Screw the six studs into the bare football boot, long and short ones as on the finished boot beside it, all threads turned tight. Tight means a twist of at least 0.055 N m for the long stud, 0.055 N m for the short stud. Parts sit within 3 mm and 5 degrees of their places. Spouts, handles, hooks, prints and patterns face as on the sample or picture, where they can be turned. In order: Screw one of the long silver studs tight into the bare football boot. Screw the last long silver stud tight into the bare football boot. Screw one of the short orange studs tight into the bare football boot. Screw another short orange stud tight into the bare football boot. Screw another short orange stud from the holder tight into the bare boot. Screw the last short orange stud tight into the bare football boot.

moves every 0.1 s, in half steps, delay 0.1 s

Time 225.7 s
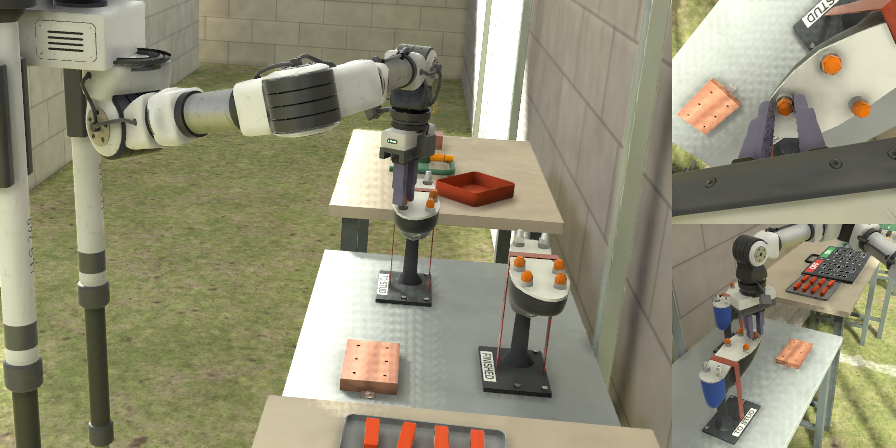C519 R534625639500600500533500594022e492567560

R500500500500372500500
R502500500500374498500e504522499
R500500500500374498500
R500500498498374498500e504516501
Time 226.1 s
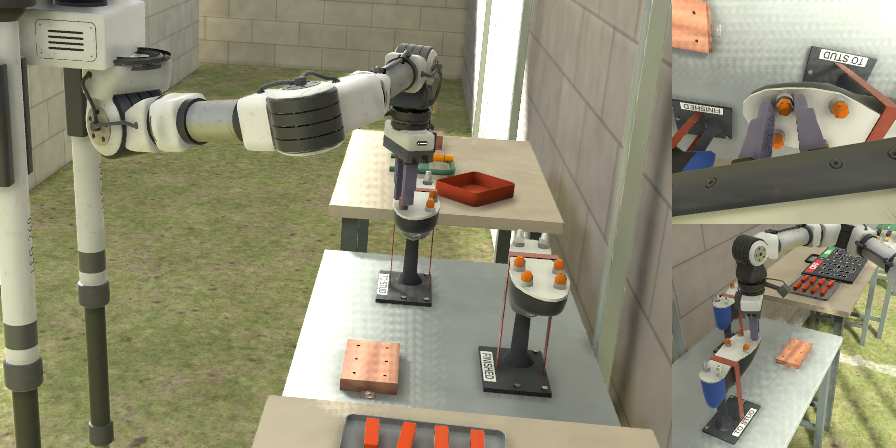C519 R535625639500600500449500586022e494573560

R500500500500374498500
R500500500500374498500e504518501
R500500500500372500500
R500500500498372498500e504514503
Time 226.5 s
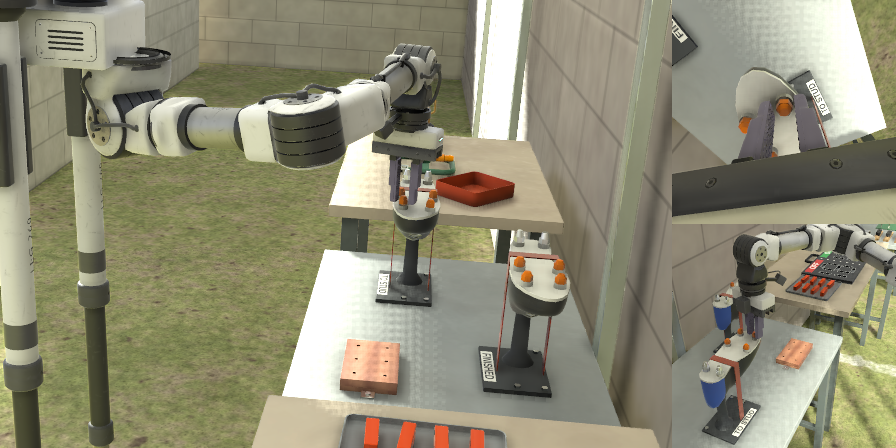C519 R534625639501600500401501516022e494577559

R500500500500374498500
R500500500500374498500e502516500
R500500500500374500500
R500500500498374498500e502512500
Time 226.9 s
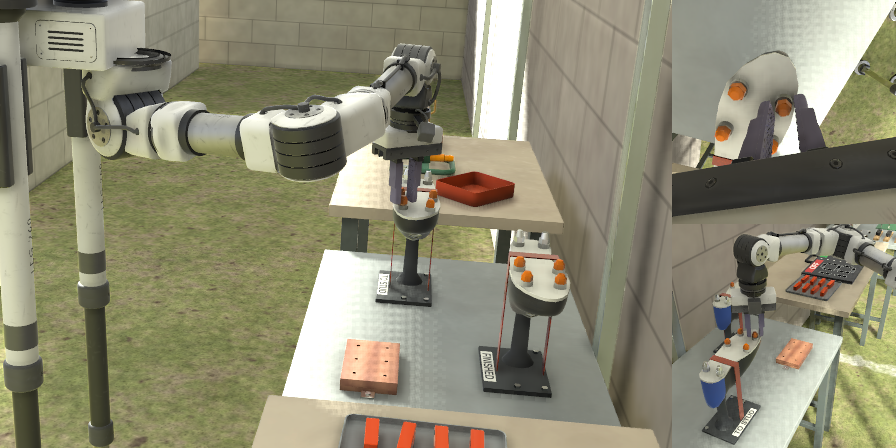C519 R534625639501600501424501435022e495581560

R500500500500374498500
R500500500500372500500e498492498
R500500500500372500500e496480497
R500498500500382498478e498484500
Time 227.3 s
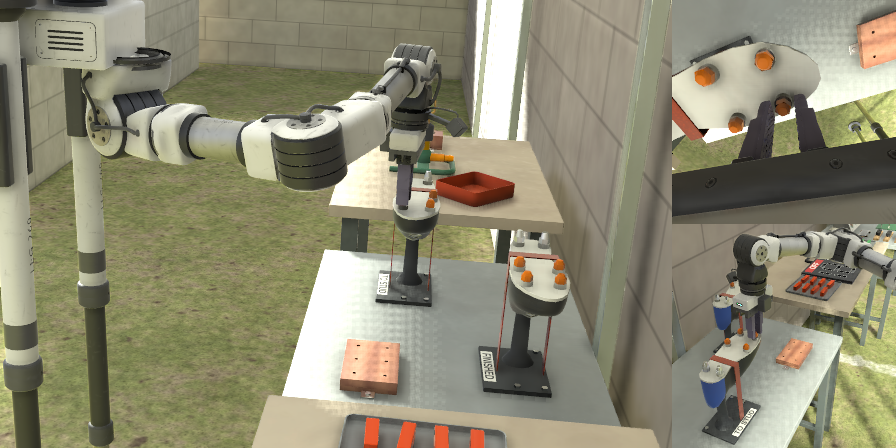C519 R534625639500600500502500400022e495580560

R500500500500422498500
hold
R500500500500494500500
hold
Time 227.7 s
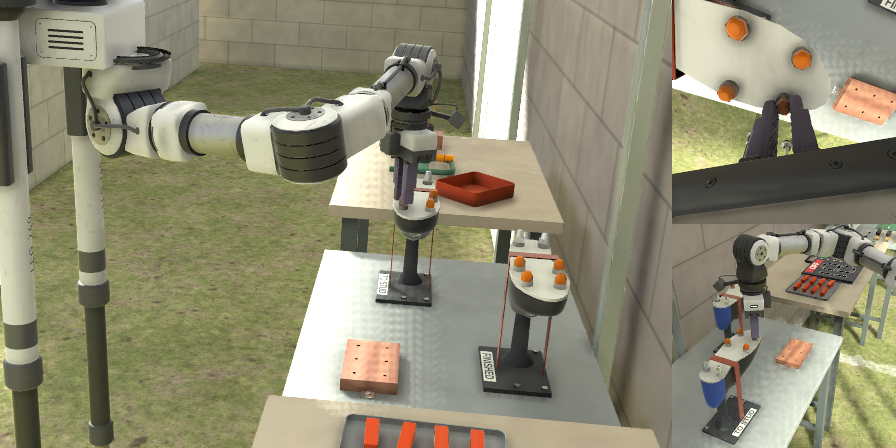C519 R534624640500600501546501411013e495581559

hold
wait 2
R500500498498548500500e498488500
R500500498500598502500
R500500498500626502500e496478499
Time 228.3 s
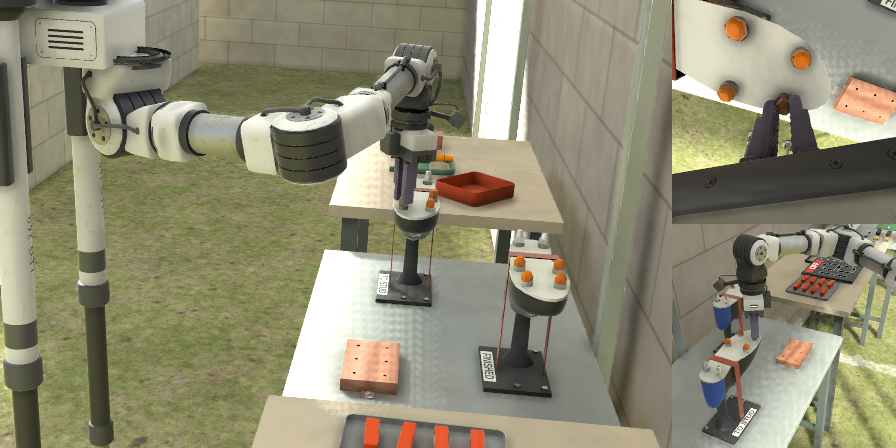C519 R534624640500600501528501404013e495580559

R500500498500628502500
R500500498500628502500e496476499
R500500498500628502500
R500500498499628504500e496472501
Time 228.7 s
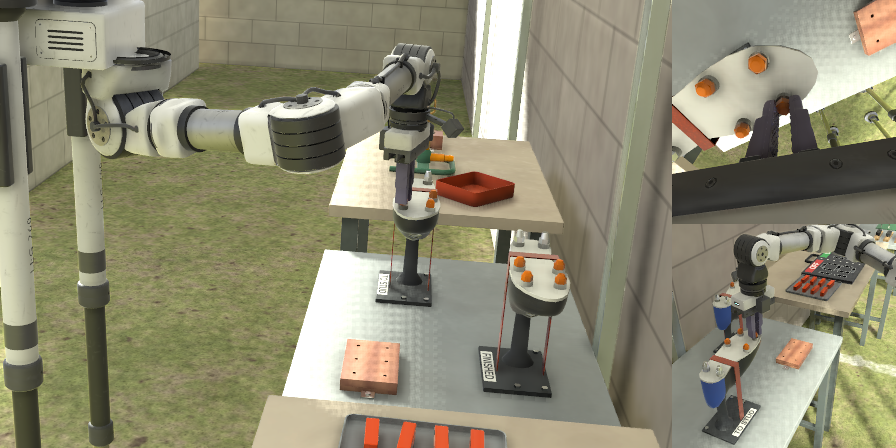C519 R534624640501600500445501417013e494575559

R500500498501628504500
R500500498501628504500e495472503
R500500498501628504500
R500500498502628502500e495474503
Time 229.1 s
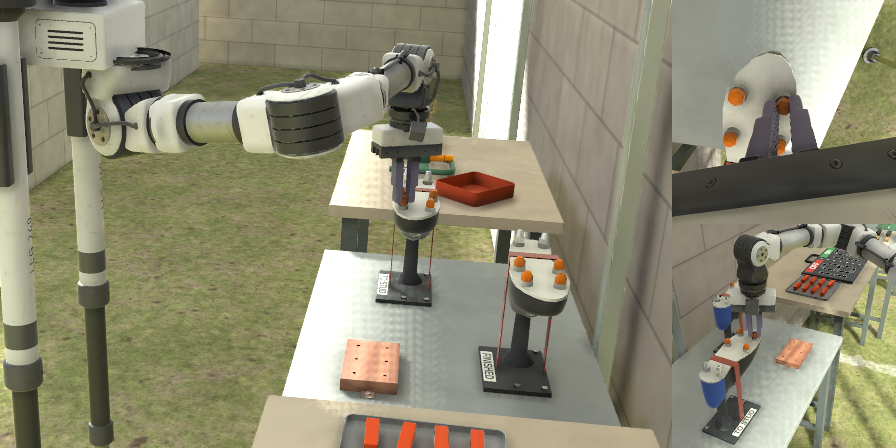C519 R534625640501600500401501488013e493570560

R500500498502628502500
R500500498501628504500e493472503
R500500498502628502500
R500500498502628502500e491468502
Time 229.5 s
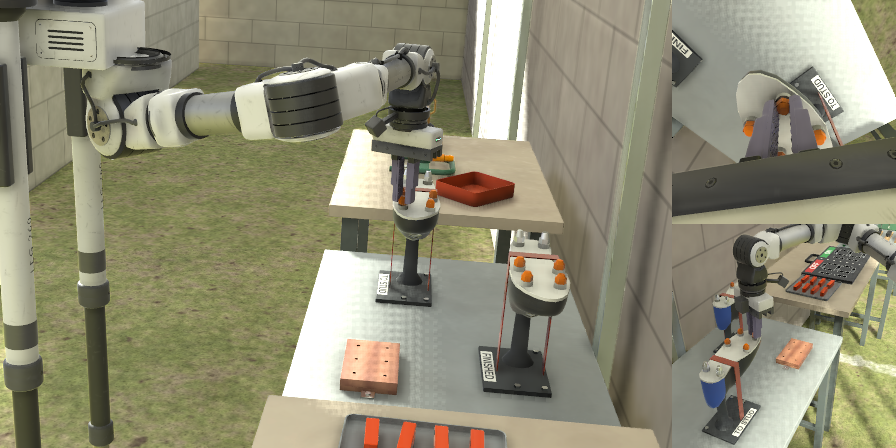C519 R535625639501600499427502568013e492565561

R500500498502628502500
R500500498504628503500
R500500498504628503500e496498497
R500500498504628501500
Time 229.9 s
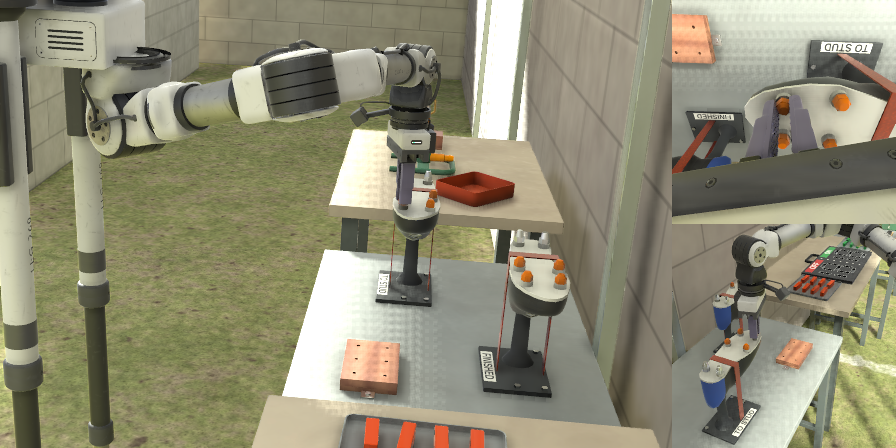C519 R535625639500600498494502600013e491560561

R500500500502628500500e499506496
R500500500502628500500e499508494
R500500500502628500500
R500500500502628500500e492478501
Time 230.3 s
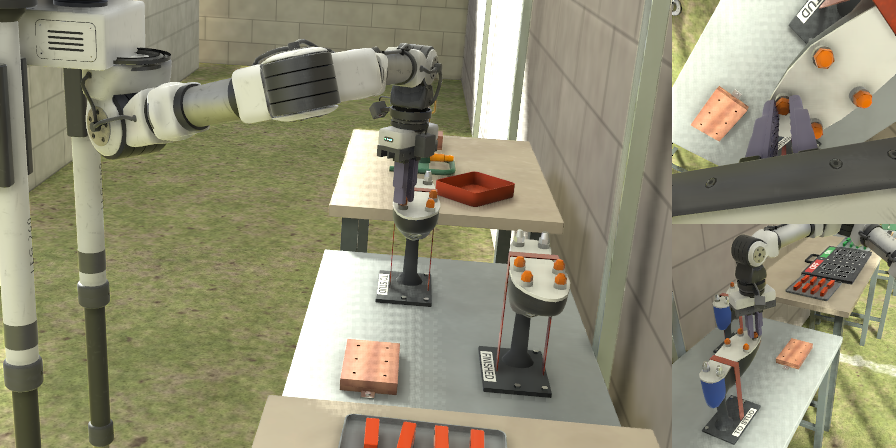C519 R534625639500600499572501569013e491561561

R500500500502618500510
R500500500502578500509
hold
R500500500502506500500
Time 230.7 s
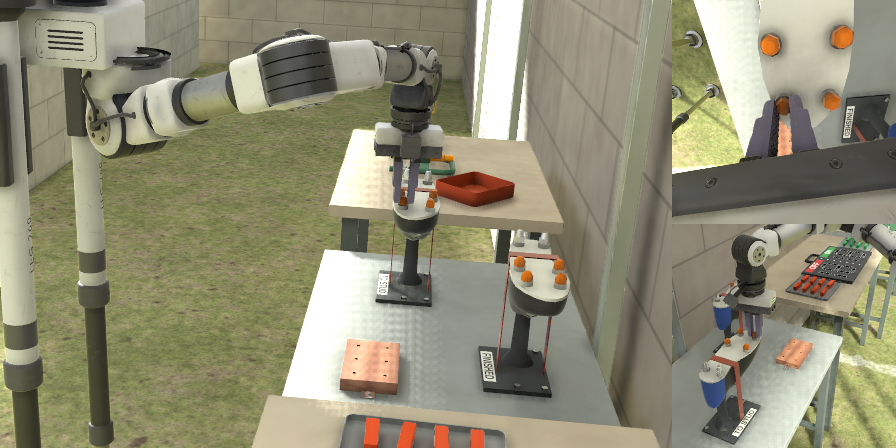C519 R534625639499600499600500498017e490557562

hold
hold
hold
hold
R500500500500452500500e502508498
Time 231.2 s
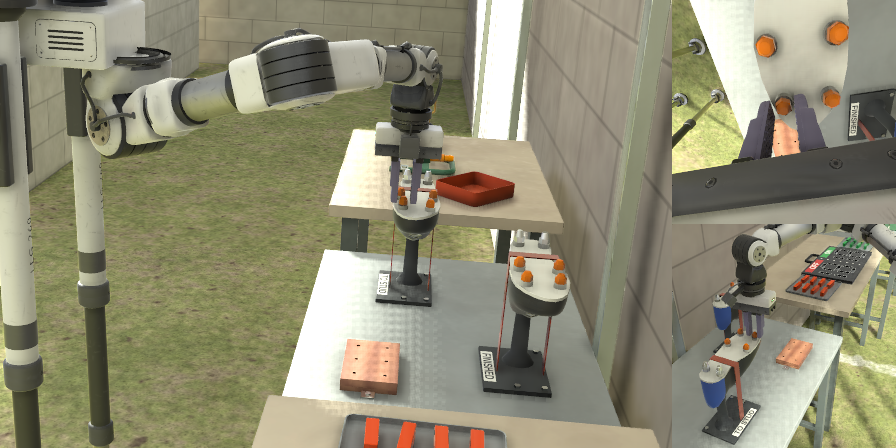C519 R534625639499600500600501498022e490557562

R500500500500404498500
R500500500500376498500e507530493
R500500498500374498500
R500500500500372500500e509532496
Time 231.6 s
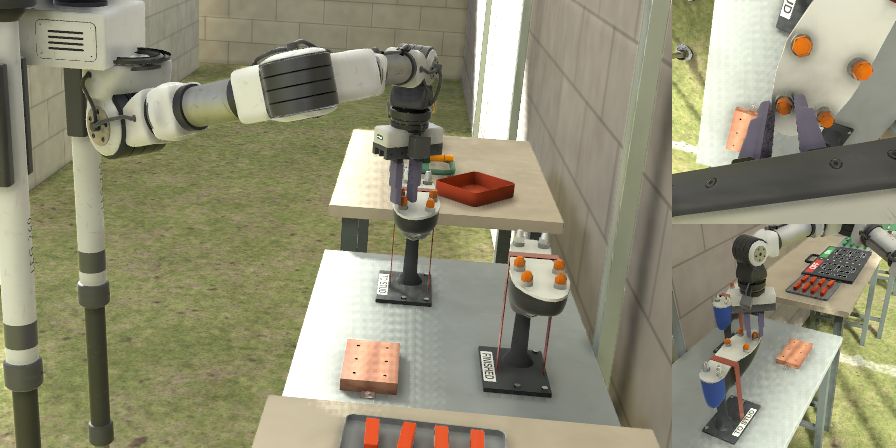C519 R534625639500600500576500566022e491562560

R500500500500372500500
R500500500498374500500e508526499
R500500500500374498500
R500500500500374498500e505524497
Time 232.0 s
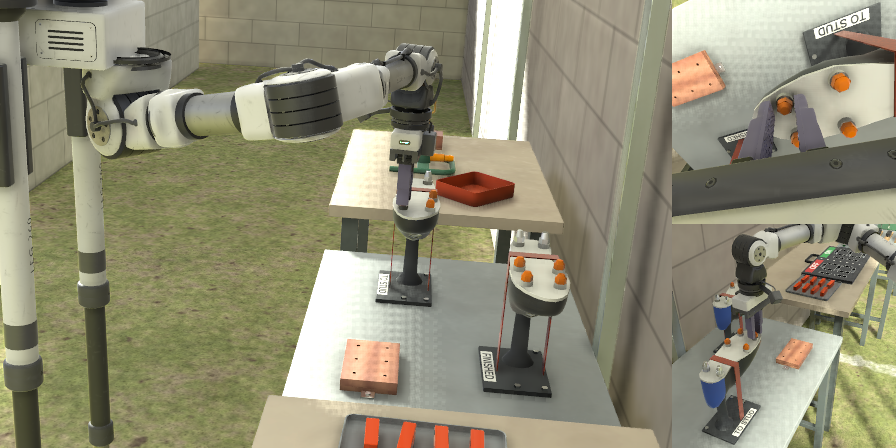C519 R534624639500600499498501600022e493568560

R500500500500374498500
R500500498498374498500e504522499
R500502500500372500500e504524499
R502500500500372500500
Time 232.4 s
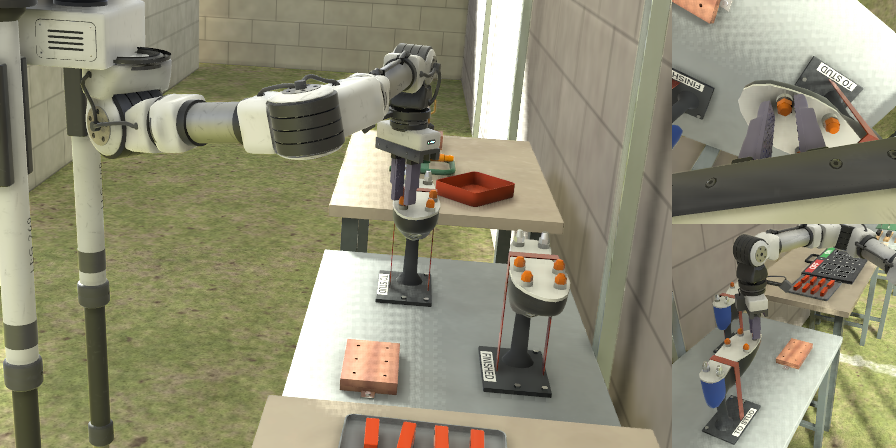C519 R534625639501600499430501571022e493573559

R500500500500374500500e504518501
R500500500500374498500
R500500500500374498500e502514500
R500500500500374498500
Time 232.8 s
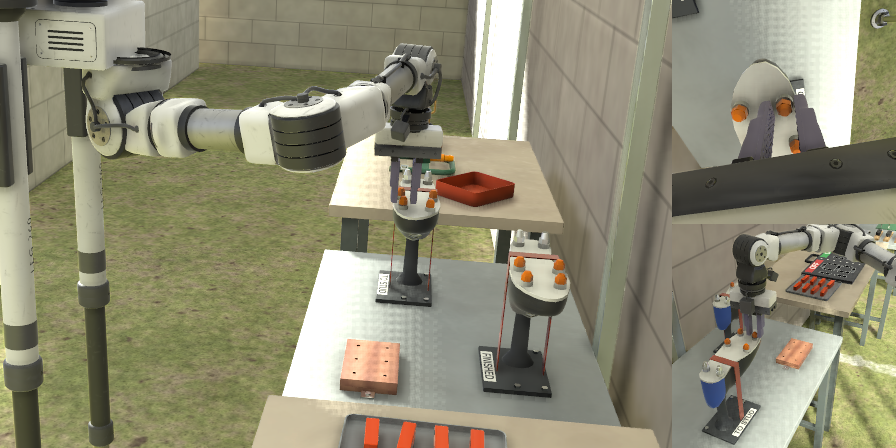C519 R535625639500600500402500481022e494578559

R500500500498374498500e502518498
R500500500500374498500
R500500500500372498500e500512498
R500502500500372500500
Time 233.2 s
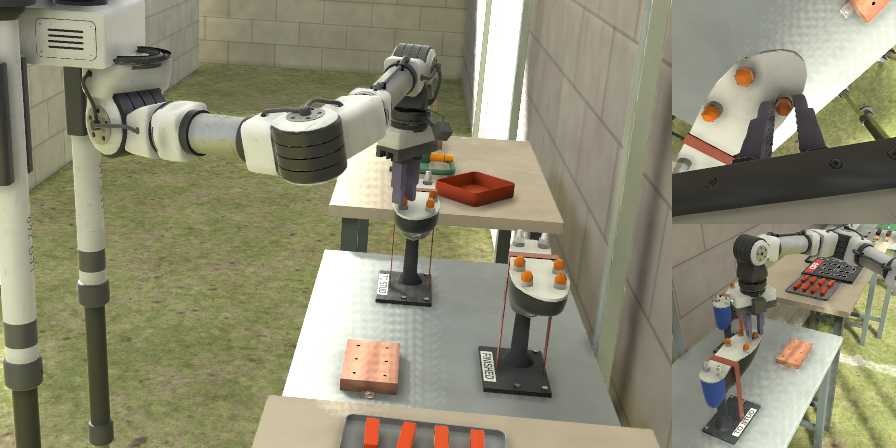C519 R534625639500600501452501412022e495582559

R500500500498374500500e502500502
R500500500500374498500e498478502
R500498500500382498478
R500498500500422498500
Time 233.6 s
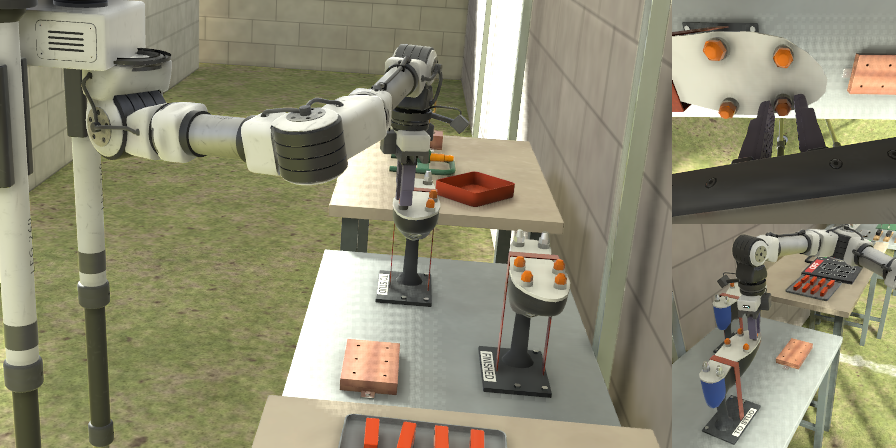C519 R535625639500600500525500403022e495581560

R500500500500466500500e500500500
hold
R500500500
hold
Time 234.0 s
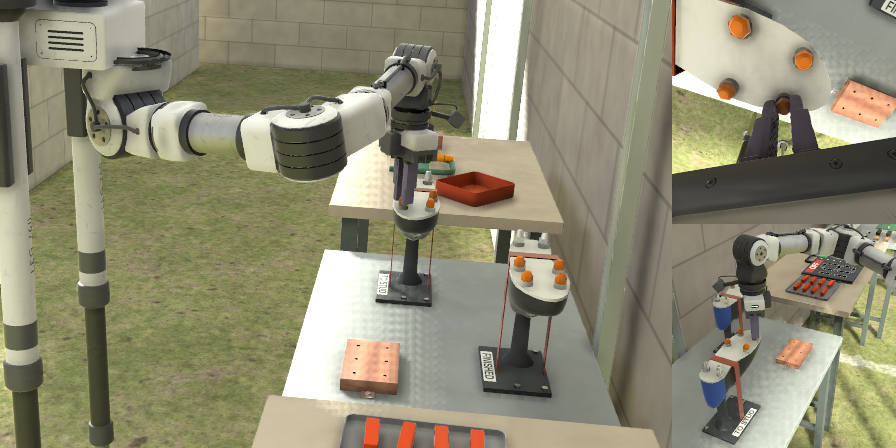C519 R534625640500600501548501412013e495580560

hold
hold
R500500498500550500500
R500500498500598500500e496488497
R500500498500626502500
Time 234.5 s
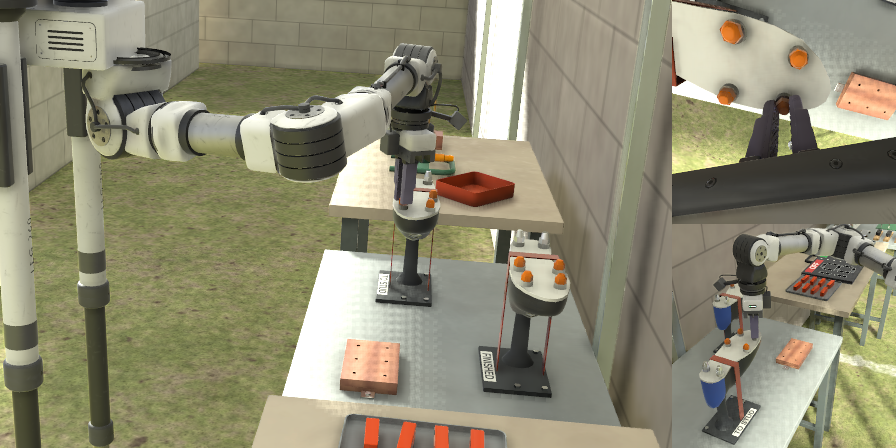C519 R534625640500600501530501404013e495580559

R500500498500628502500e496476499
R500500498500628502500
R500500498500628502500e496472501
R500500498500628502500
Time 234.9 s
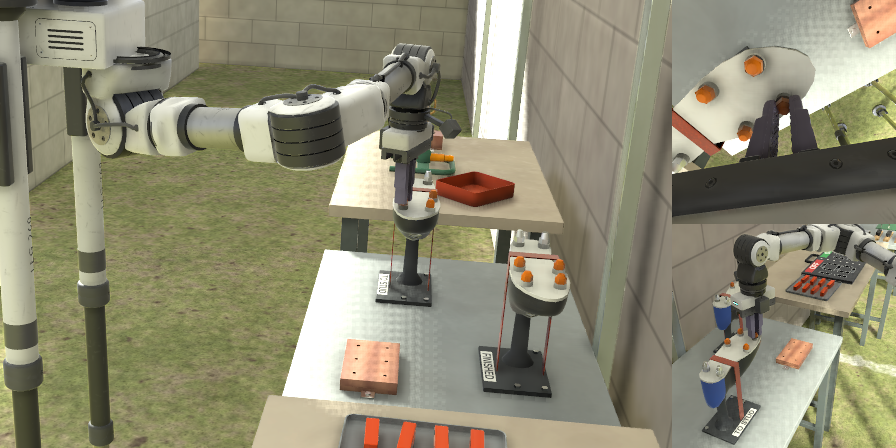C519 R534625640501600500447501415013e494576559

R500500498502628502500e495472503
R500500498502630502500
R500500498502630502500e494474501
R500500498502628502500
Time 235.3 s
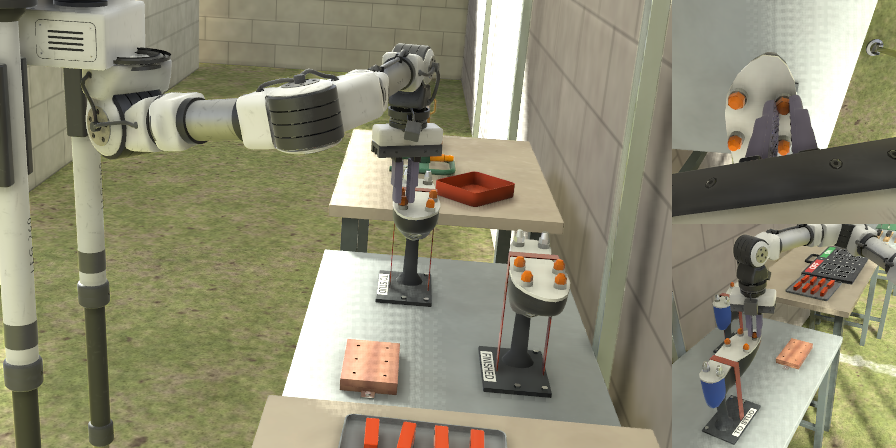C519 R534625640502600499400501498013e493570560

R500500498502628502500e494474501
R500500498504628503500
R500500498504630503500e490468500
R500500498504630503500
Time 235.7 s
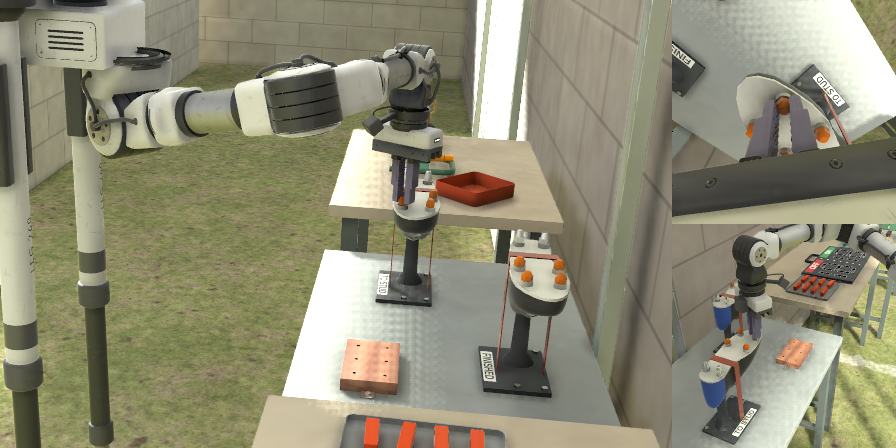C519 R535625639501600499434502575013e492564561

R500500498502628502500e491468504
R500500498502628502500e494484501
R500500498502628500500e497500495
R500500498502630500500
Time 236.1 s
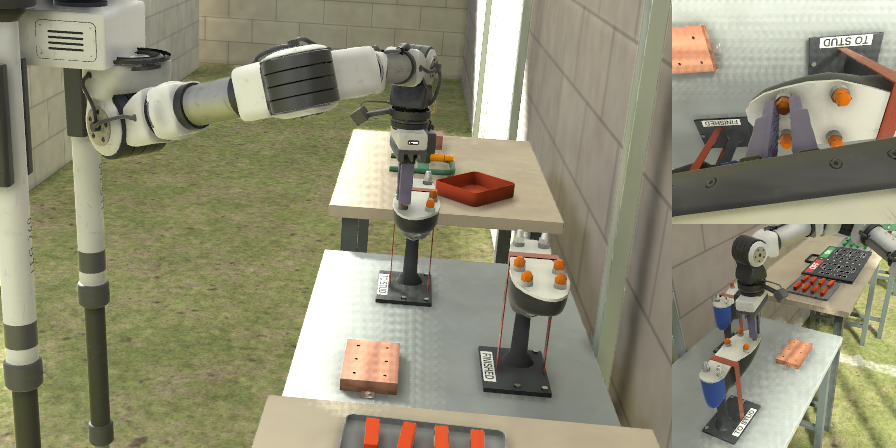C519 R535625639500600499515501599013e491560561

R500500498502628500500e499508494
R500500500502628500500
R500500500502628500500
R500500500502628500500
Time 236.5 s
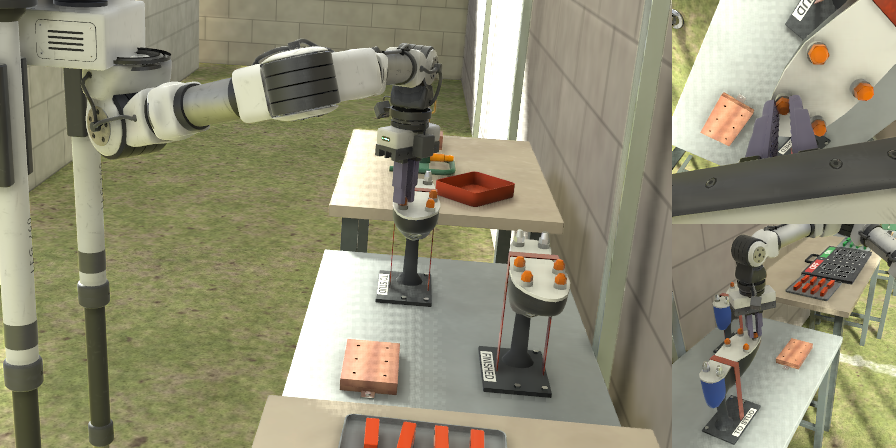C519 R534625639500600499585501552013e491559562

R500498500502620500510
R500498500502580500509e491478502
hold
hold
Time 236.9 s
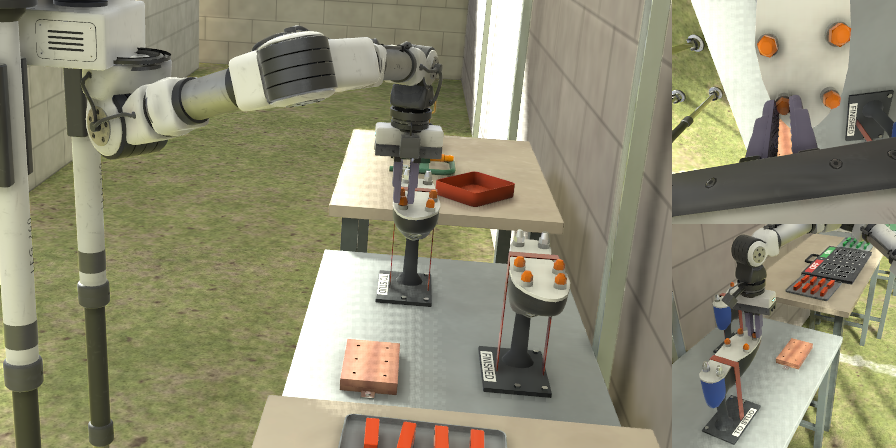C519 R534625639499600499600501497013e490555563

hold
hold
hold
hold
R500502500500452500500
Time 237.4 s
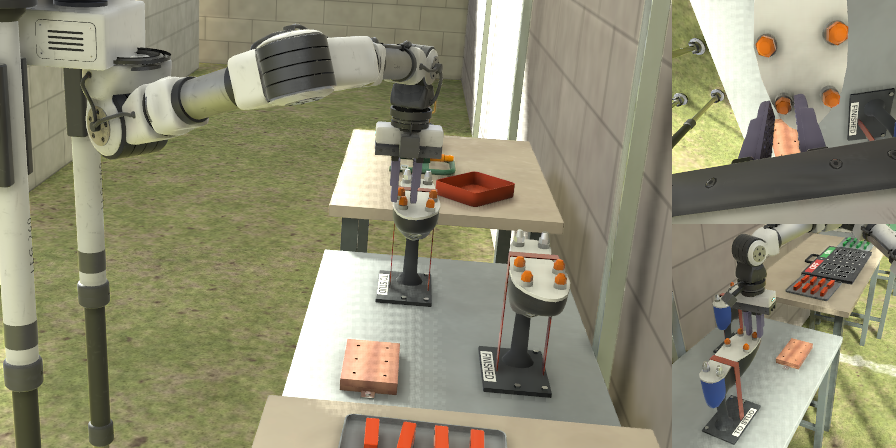C519 R534624639499600500600501497022e489555562

R500502500500404500500e507526493
R500502500500376498500
R500500500500374498500e507530493
R498500498500372500500
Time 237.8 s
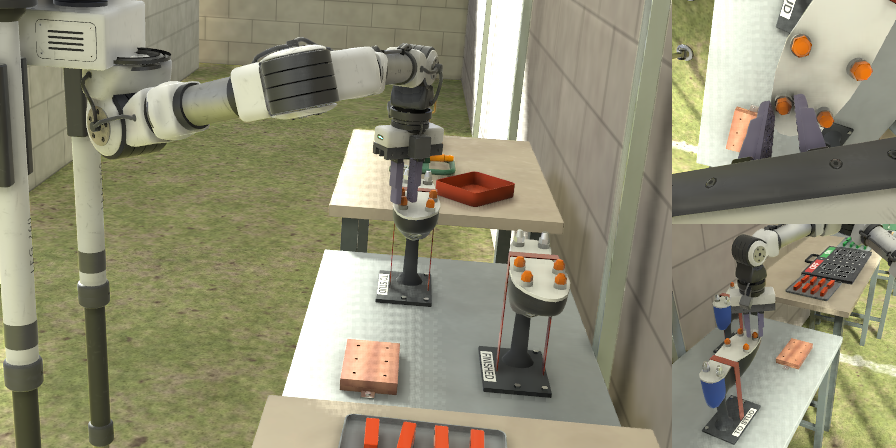C519 R534625639500600500582500557022e491560561

R500500498500374500500e509530498
R500500500500374498500
R500500500500374498500e507528497
R500502500500372498500
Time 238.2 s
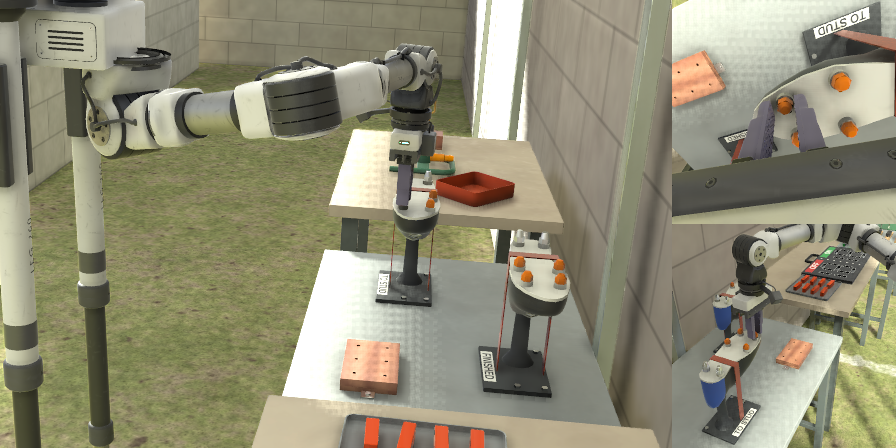C519 R534625639500600500509500600022e492566560

R502502500500374500500e506524499
R500500500498374500500
R500500500498374498500e504516501
R500502500500372498500
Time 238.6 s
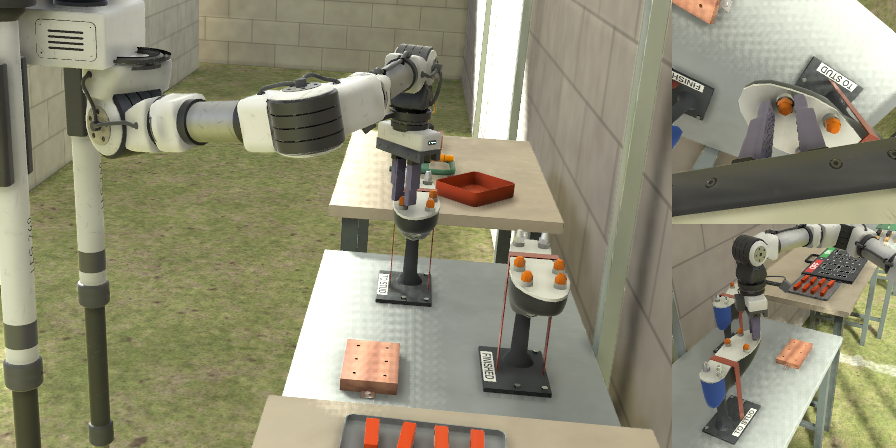C519 R534625639500600499422501563022e494573560

R500500500500374498500e502520498
R500500500500374500500
R500500500500374500500e504520501
R500502500500374500500
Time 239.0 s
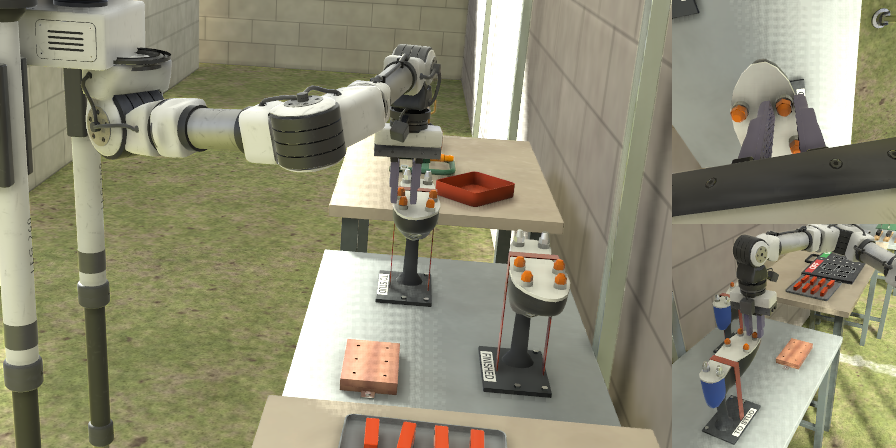C519 R534625639500600500402500481022e494578559

R500500500500374498500e502514500
R500502500500372498500
R500500500500372498500e500512498
R500500500500374498500
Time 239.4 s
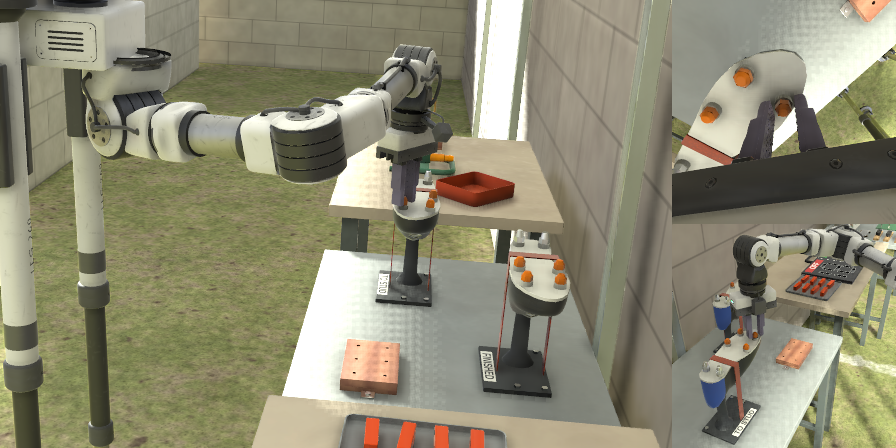C519 R534625639500600501452501412022e495581560

R500500500500374498500e502514500
R500502500500374498500e500494502
R500500500500382498478e496474499
R500500500500422500500
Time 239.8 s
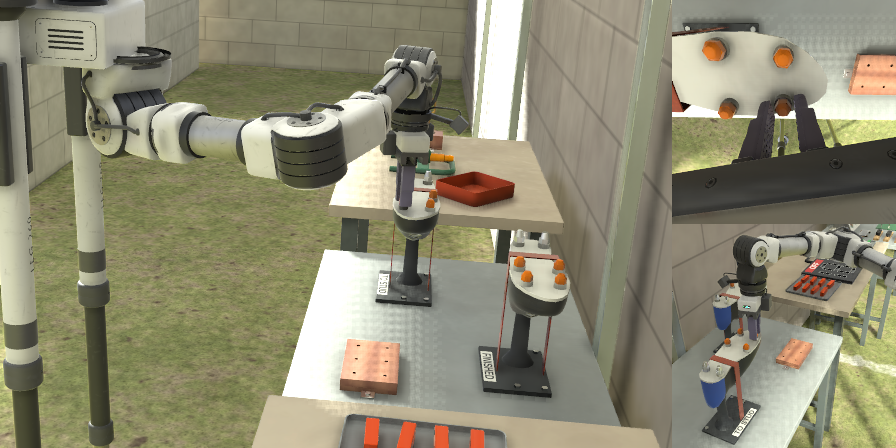C519 R534625639500600501525501403022e495582560

R500498500500466500500
R500502500
hold
hold
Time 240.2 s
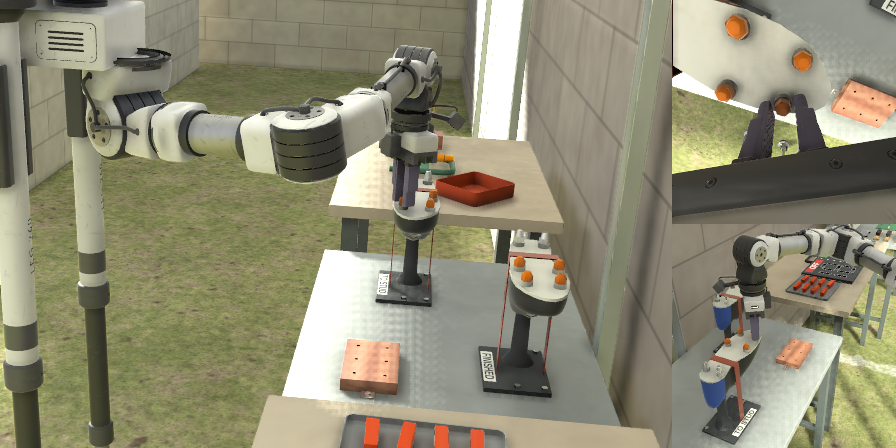C519 R534625639500600501548501412022e495580559

hold
hold
hold
hold
R500500498498548500500e498486500
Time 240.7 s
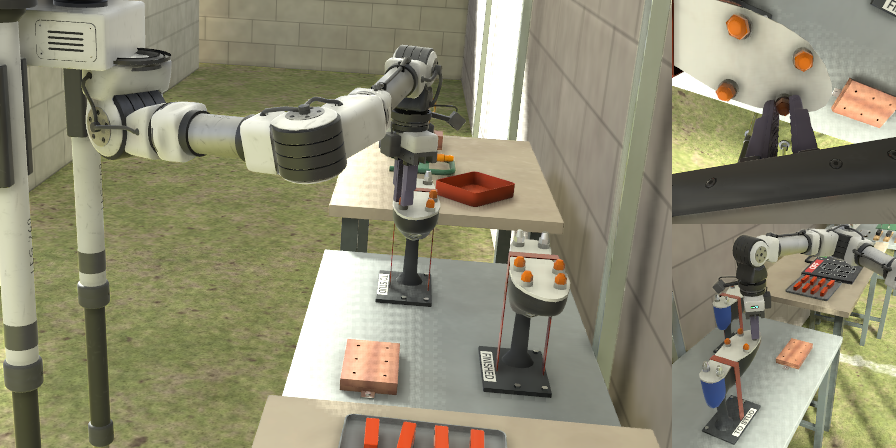C519 R534625640500600501548501412013e495580559

R500500498498598500500
R502500498500626502500e496476499
R502500498500628502500
R502500498500628502500
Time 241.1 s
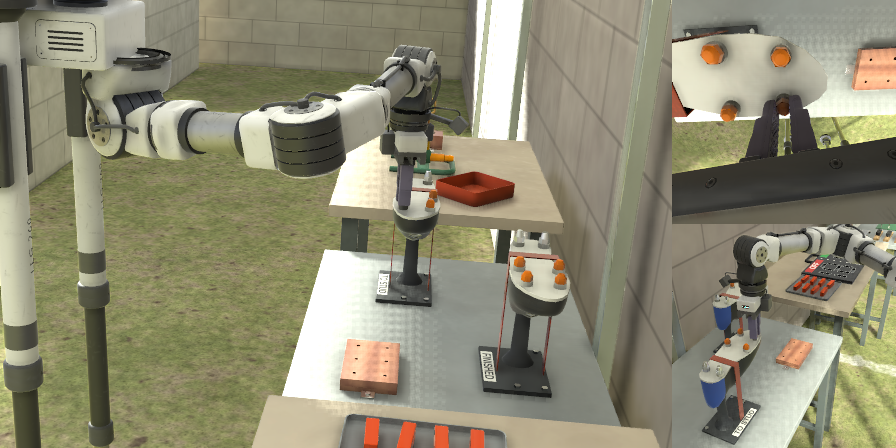C519 R534625640501600501487501401013e494577559

R500500498500628502500e496480499
R500500498500628502500e496472501
R500500498499628504500
R500500498501628504500e495474503
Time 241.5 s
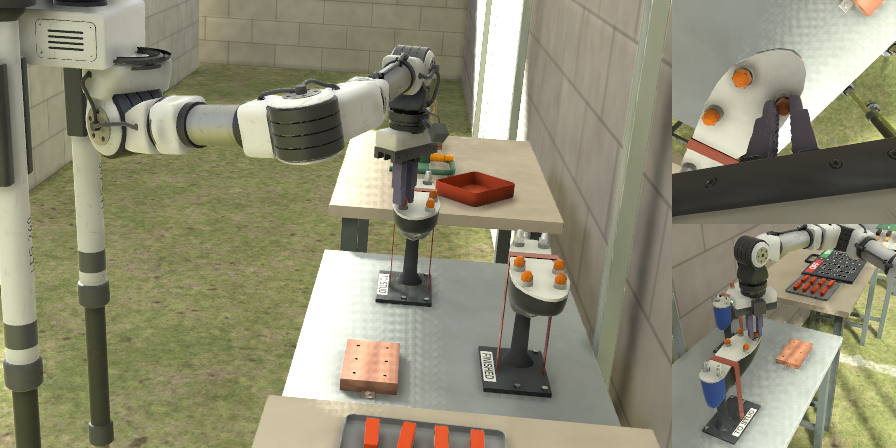C519 R534625640502600500416501446013e493572559

R500500498502628502500
R500500498502628502500e493470503
R500500498502628502500
R500500498502630502500e493470503
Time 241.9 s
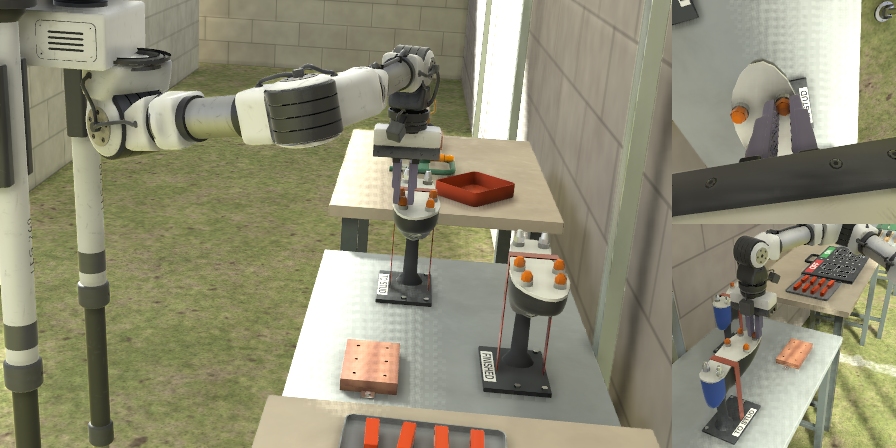C519 R535625640502600499404502530013e492567560

R500500498502630502500
R500500498502628502500e491466504
R498500498502628502500
R498500498504628503500e496492499
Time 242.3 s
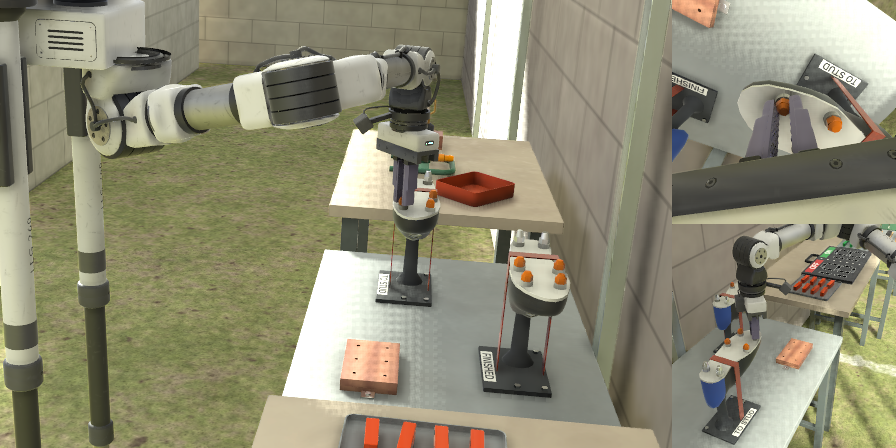C519 R535625639501600498461502592013e491560561

R498500498504628503500
R498500498504628503500e496498497
R498500500502628500500e499510494
R498500500502628500500
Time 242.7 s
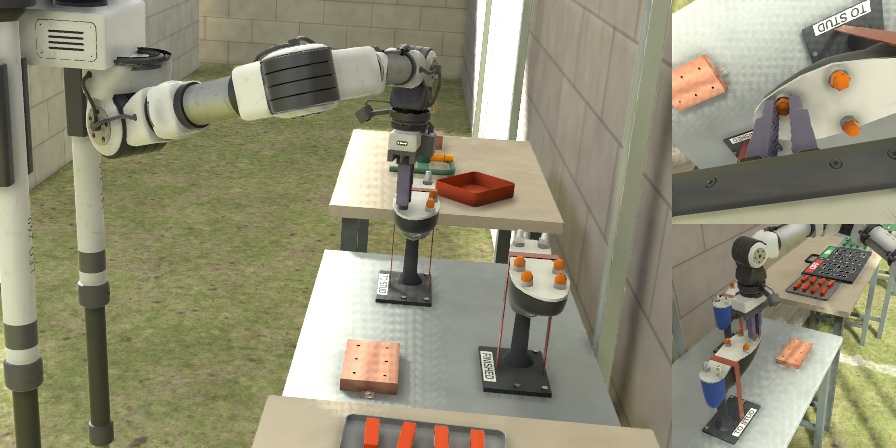C519 R535625639500600498546501589013e491560562

R498500500504628501500
R500498500502628500500e499504496
R500498500502620500510
R500498500502580500509
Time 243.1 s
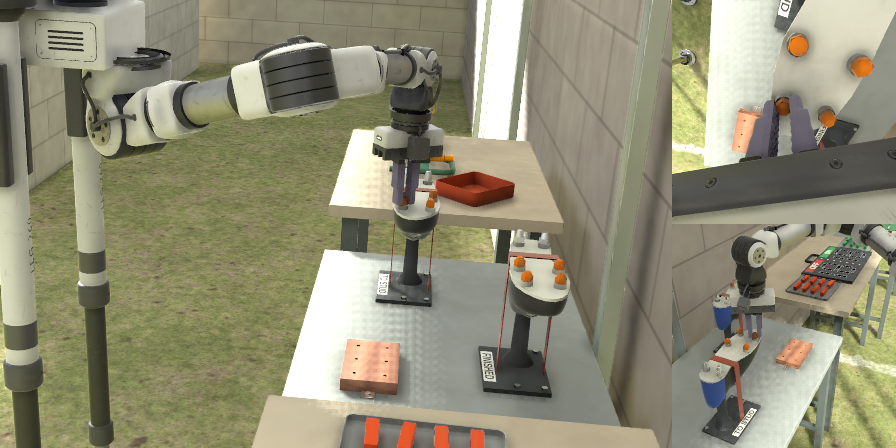C519 R534625639499600499598501522013e491561561

hold
R500500500502506500500
hold
hold
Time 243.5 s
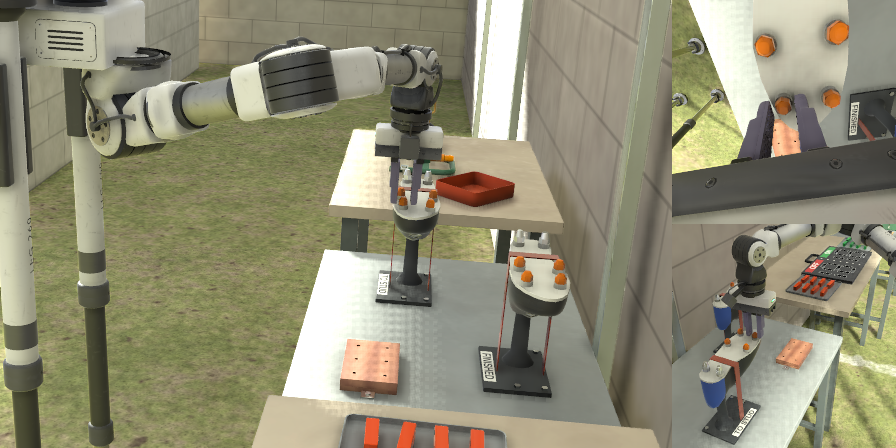C519 R535625639499600500600501497023e491560561

hold
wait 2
R500500500500452500500
R500500500500402498500e507526495
R500500500500376498500
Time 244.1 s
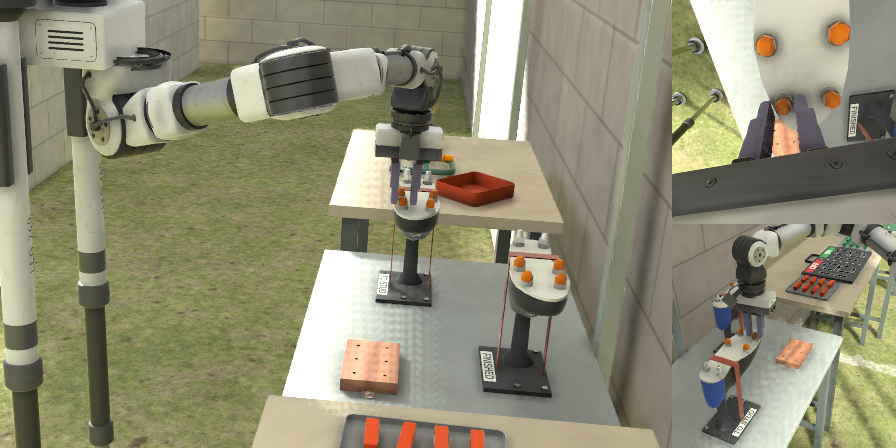C519 R534625639499600500599501517022e491563560

R500500500500374498500e507528497
R500500500500374500500
R500500500500374500500e506524499
R500500500500374498500
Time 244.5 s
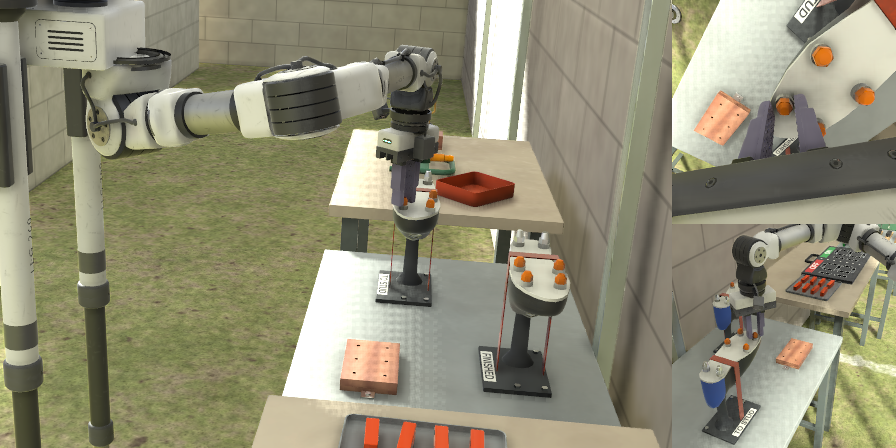C519 R534625639500600500560500580022e492567560

R500500500500372498500e506526499
R500500498498372498500
R500500500498374498500e504522499
R500502500500374500500e504518501
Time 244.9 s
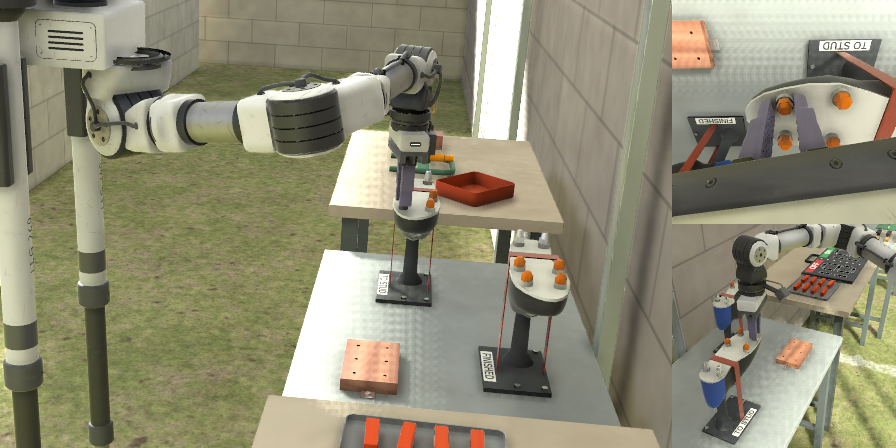C519 R535625639500600499466501594022e494574559

R500500500500374500500
R500500498500374500500e504520501
R500500500500374498500
R500500500500374498500e502514500
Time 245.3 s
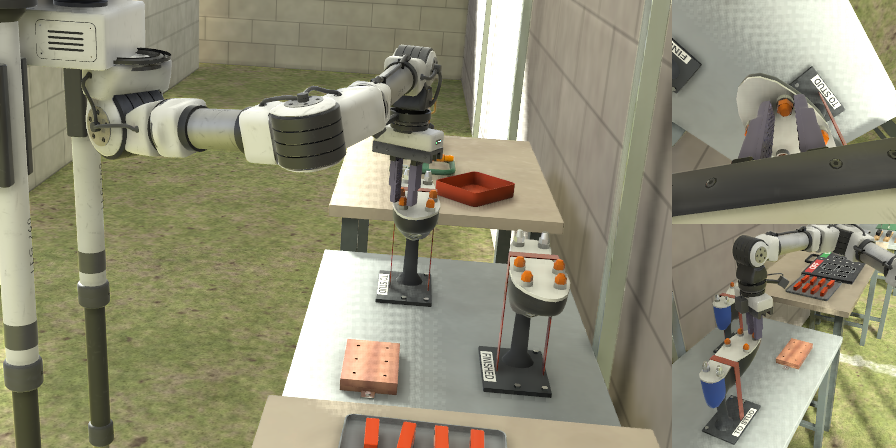C519 R534625639500600500406500535022e494578559

R500500500500372498500
R500500500498372498500e502512500
R500500500500374498500
R500500500500374498500e502514500
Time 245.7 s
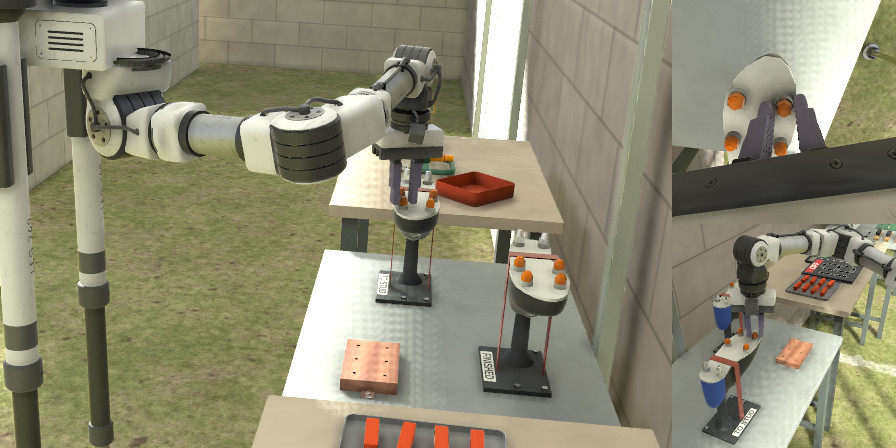C519 R534625639501600500413501450022e495581559

R500500500500374500500
R500500500498374498500e500496500
R500502500500374498500e496476499
R500500500500372498500
